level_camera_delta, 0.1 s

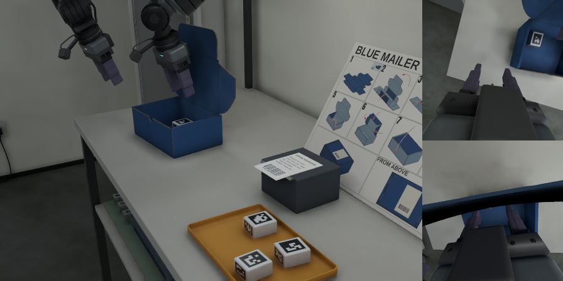R -94 378 1295, 21 96 15, 57 1 -82, 58. L -292 361 1378, 31 93 21, 57 0 -82, 50. Base. Camera 511, -2 38 93, 100 4 0

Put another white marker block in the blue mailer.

R530497440499500500500 L500500499 B500500500
